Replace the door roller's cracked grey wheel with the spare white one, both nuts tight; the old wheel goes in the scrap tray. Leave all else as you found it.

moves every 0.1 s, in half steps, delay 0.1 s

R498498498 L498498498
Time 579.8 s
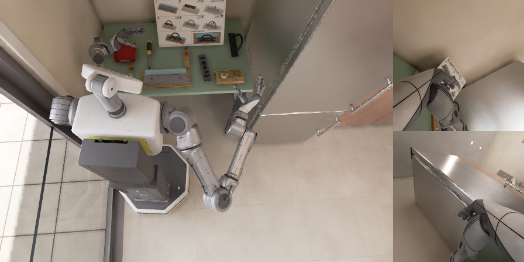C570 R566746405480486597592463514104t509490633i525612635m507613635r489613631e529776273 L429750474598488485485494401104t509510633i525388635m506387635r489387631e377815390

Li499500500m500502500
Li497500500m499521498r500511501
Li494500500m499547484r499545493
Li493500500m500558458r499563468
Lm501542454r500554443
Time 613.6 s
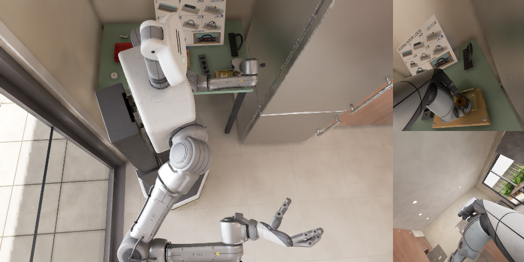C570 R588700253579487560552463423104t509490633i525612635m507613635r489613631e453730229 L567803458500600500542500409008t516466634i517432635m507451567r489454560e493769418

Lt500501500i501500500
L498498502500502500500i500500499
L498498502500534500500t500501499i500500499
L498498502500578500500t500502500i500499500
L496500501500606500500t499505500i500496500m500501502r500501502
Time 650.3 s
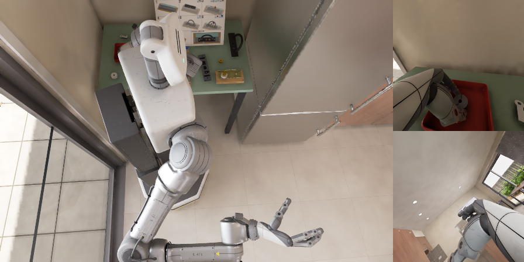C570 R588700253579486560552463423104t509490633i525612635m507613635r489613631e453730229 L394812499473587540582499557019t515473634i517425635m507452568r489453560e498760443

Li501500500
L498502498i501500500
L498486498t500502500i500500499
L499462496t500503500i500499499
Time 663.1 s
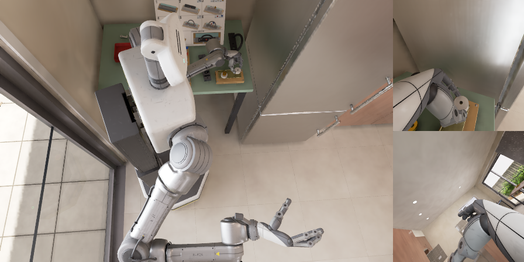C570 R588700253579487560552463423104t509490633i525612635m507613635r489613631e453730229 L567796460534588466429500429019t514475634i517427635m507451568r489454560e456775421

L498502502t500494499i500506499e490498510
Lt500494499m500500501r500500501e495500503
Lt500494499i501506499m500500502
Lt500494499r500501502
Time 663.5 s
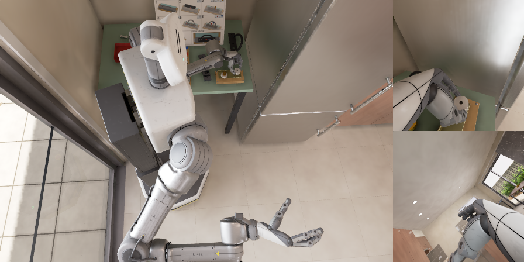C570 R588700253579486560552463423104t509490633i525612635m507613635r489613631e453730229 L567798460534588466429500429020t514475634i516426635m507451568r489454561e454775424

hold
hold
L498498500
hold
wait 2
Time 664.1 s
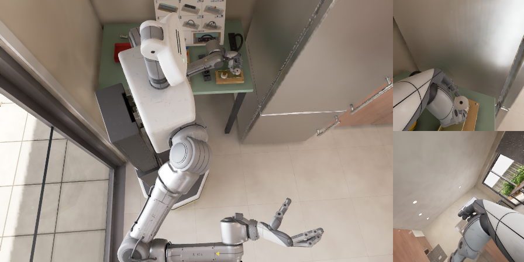C570 R588700253579486560552463423104t509490633i525612635m507613635r489613631e453730229 L567798460534588466429500429020t514475634i516426635m507451570r489455562e454775424

L496508501e491498505
L496516501e486496512
L496516501e485496516
L498512502e487496514
L498512500e490498508
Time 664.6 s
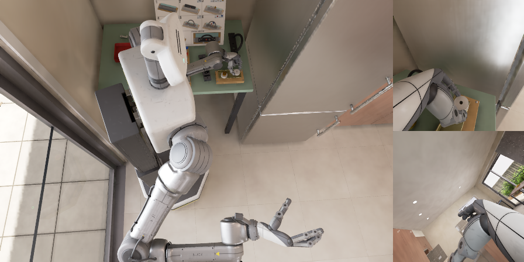C570 R588700253579486560552463423104t509490633i525612635m507613635r489613631e453730229 L566800460534588466429500429020t514475634i516426635m507451570r489455562e452774426

L498510502
L498506502
hold
hold
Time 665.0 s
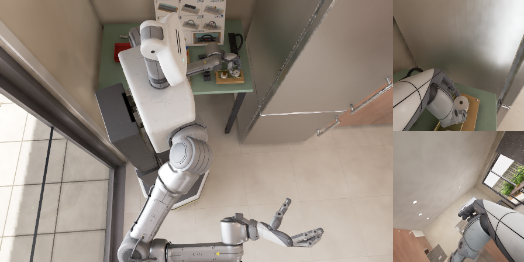C570 R588700253579486560552463423104t509490633i525612635m507613635r489613631e453730229 L566802460534588466429500429020t514475634i516426635m507451570r489455562e451774427

hold
L498506502
L498512500
L498516500
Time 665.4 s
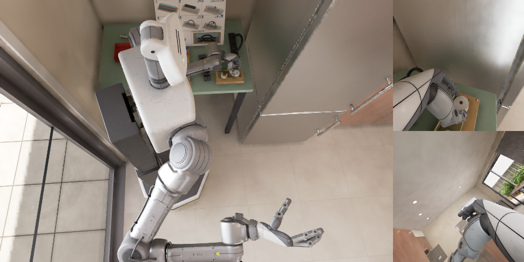C570 R588700253579486560552463423104t509490633i525612635m507613635r489613631e453730229 L566803460534588466429500429020t514475634i516426635m507451570r489455562e450774427

L498514502
L498510502
L498506500
L498504500
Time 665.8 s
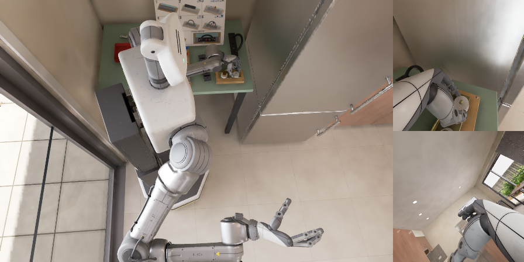C570 R588700253579486560552463423104t509490633i525612635m507613635r489613631e453730229 L566806460534588466429500429020t514475634i517426635m507451570r489455562e450774426

hold
Lt500493499i501508498
Lt500491499i501510498m500500499r500499499
Lt501493499i501508499
Lt500498500i500502500r500500499
L498502502500498500500t500501500i500499500m500500501r500501501
Lm500500501
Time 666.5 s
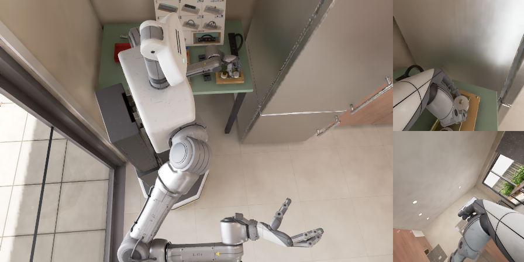C570 R588700253579486560552463423104t509490633i525612635m507613635r489613631e453730229 L566806460534588466429500429020t514475634i517426636m507451569r489454562e450774426

L498498502t500501500i500499500
L498476502t500501500i500499500
L492454509502500500500t499503500i500497500
L479440529510498510500t499505500i500493500m500501503r500501502
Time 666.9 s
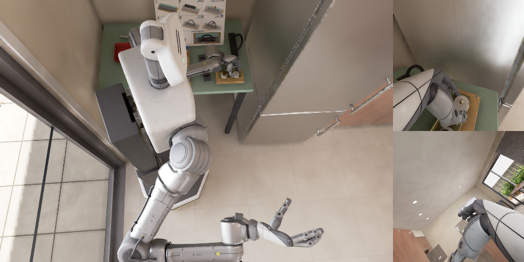C570 R588700253579486560552463423104t509490633i525612635m507613635r489613631e453730229 L566805460534588466430500429023t514477634i517424636m507451570r489455563e450774426

L463442550520496524500m500501506r500501505
L449460568525494531500t500502500m499500506r500501506
L443482579527494531500m499500506r500501505
L444496577525494529500m500501504r500501504
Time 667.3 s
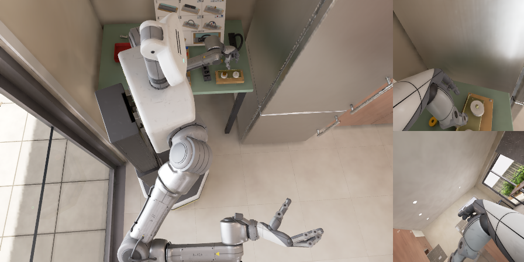C570 R588700253579486560552463423104t509490633i525612635m507613635r489613631e453730229 L559794469523595478432500427030t513482634i516418636m507452575r489456567e451772434

L449504568524494527500m500501503
L458514555521496522500
L468524543517496517500m500500501
L481530525510498512500
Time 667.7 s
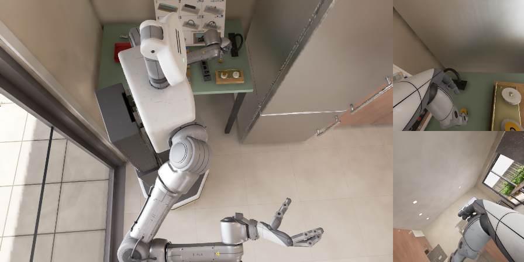C570 R588700253579486560552463423104t509490633i525612635m507613635r489613631e453730229 L547796485504600497435500424030t513481634i516417636m507453579r489457571e448769442

L490530510
L495520503502500500500e494498501
hold
hold
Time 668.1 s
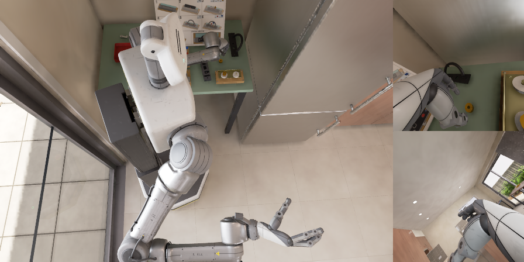C570 R588700253579487560552463423104t509490633i525612635m507613635r489613631e453730229 L545801488500600500436500423030t513481634i516417636m507453580r489457571e447769442

hold
L500500500
L500504500t501498500i500502500
L500522500t501495500i500505500
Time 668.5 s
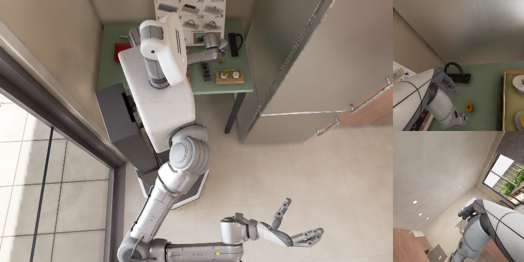C570 R588700253579486560552463423104t509490633i525612635m507613635r489613631e453730229 L545801488500600500436500423030t513481634i516417636m507453580r489457571e447769442

L500540500t500495499i500505499
L500546500t500499500i500501500
L500542500i499500500
L498532500t500496499i500505499m500500499r500500499
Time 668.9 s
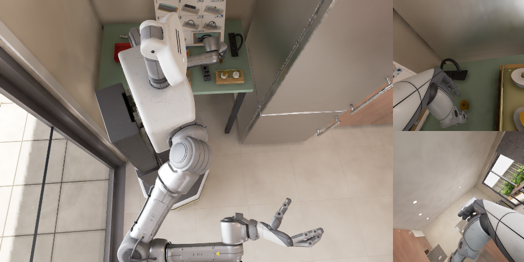C570 R588700253579487560552463423104t509490633i525612635m507613635r489613631e453730229 L545809488500600500436500423024t514477634i517421635m507453580r489457571e447770440

L498522500t500499500i500501500m500500501r500499500
L498512500t500497500i500503500m500499500
L500506500t500493499i500506499m500500498r500500499
Lt501487498i501512498m500500496r500500497
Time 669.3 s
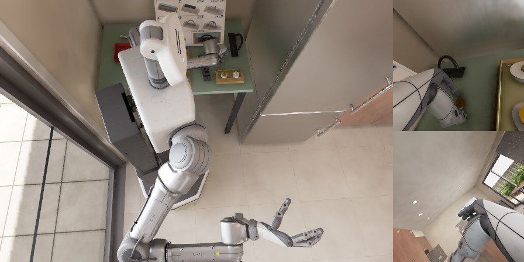C570 R588700253579486560552463423104t509490633i525612635m507613635r489613631e453730229 L545813488500600500436500423021t514475634i516424635m507453580r489456571e447770439

Lt501489498i501510498
Lt499504501i499493501m500500502r500500502
Lt499508501i499489502m500500502
Lt498509502i499489502m500500502
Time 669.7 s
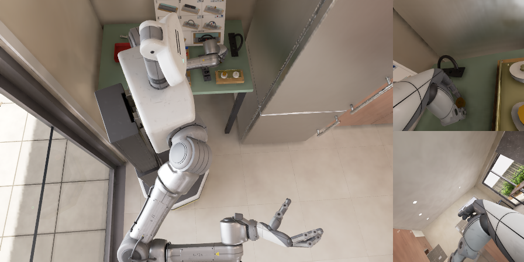C570 R588700253579486560552463423104t509490633i525612635m507613635r489613631e453730229 L545813488500600500436500423013t515470633i517428634m507453578r489457570e447770439

Lt499503501i499497501m500500502
L496504501t501496501i500503501
L495504503t501495500
Lt501494500i500506500
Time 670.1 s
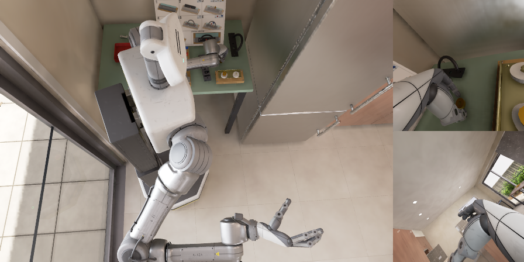C570 R588700253579486560552463423104t509490633i525612635m507613635r489613631e453730229 L546813488501600500436501423016t515471635i516425636m507453580r489456571e447770439

Lt501494500i500508500
L496504501500498502500i500508499
Lt501495500i501509499
Lt500499500i500506499
